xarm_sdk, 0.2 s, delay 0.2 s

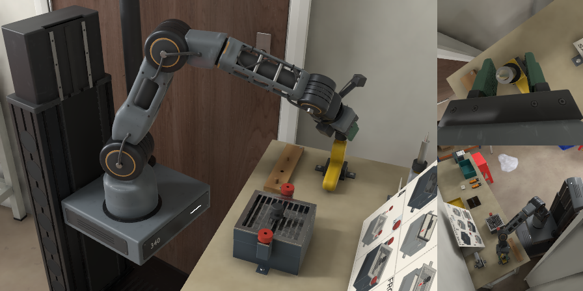R 494 318 131, 15 68 -72, 98 -21 0, 44. Base. Camera 859 -764 740, -48 71 -52, 82 57 2
arm.set_servo_cartesian([494.4, 317.7, 131.1, 179.7, -44.2, 77.9])
arm.set_gripper_position(398)
base.move(0.0, 0.0, 0.0)

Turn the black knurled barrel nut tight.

arm.set_servo_cartesian([493.2, 317.8, 132.2, 179.0, -44.4, 121.3])
arm.set_gripper_position(36)
